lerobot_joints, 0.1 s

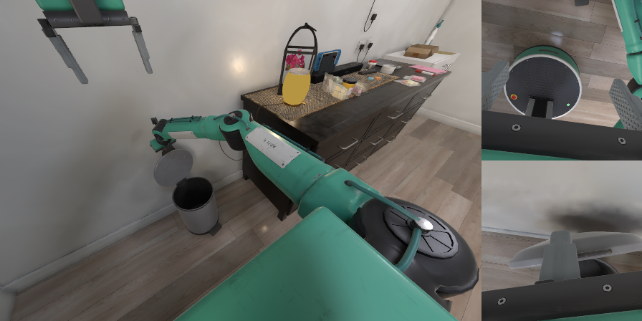R joints 86 6 -111 40 88 -41 25, 896 -69 620, 55 14 -82, 28 -96 3, 0. L joints 135 4 -109 64 136 -98 56, 577 -37 1070, 0 0 -100, 0 -100 0, 110. Torso joints 374. Camera 124 -46 1169, 60 -40 -69, -55 -83 0
{"right_j1.pos": 85.8, "right_j2.pos": 6.1, "right_j3.pos": -110.8, "right_j4.pos": 40.2, "right_j5.pos": 87.5, "right_j6.pos": -41.0, "right_j7.pos": 25.3, "right_grip.pos": 0, "left_j1.pos": 135.3, "left_j2.pos": 3.8, "left_j3.pos": -109.0, "left_j4.pos": 64.3, "left_j5.pos": 136.4, "left_j6.pos": -98.1, "left_j7.pos": 56.1, "left_grip.pos": 100, "t1.pos": 374.0}

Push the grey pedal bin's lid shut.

{"right_j1.pos": 90.6, "right_j2.pos": 13.2, "right_j3.pos": -116.8, "right_j4.pos": 57.8, "right_j5.pos": 81.2, "right_j6.pos": -39.0, "right_j7.pos": 39.6, "right_grip.pos": 0, "left_j1.pos": 135.3, "left_j2.pos": 3.8, "left_j3.pos": -109.0, "left_j4.pos": 64.1, "left_j5.pos": 136.4, "left_j6.pos": -98.2, "left_j7.pos": 56.1, "left_grip.pos": 100, "t1.pos": 373.4}
